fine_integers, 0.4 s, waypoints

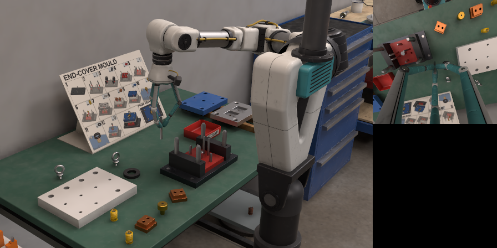R 491 -117 1048, 1 0 -100, 72 70 1, 3, tips 0 -7 199, 7 4 199, -7 4 199. Base. Camera -454 1026 1735, 54 -73 -42, -80 -60 3
49092,-11728,104832,12213,28836,45,309,0,-731,19903,709,384,19914,-720,445,19948,0,0,0

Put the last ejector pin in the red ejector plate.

46360,-21914,102830,12222,28867,-74,0,0,106,19606,-513,-285,19412,510,-295,19421,5,2,1
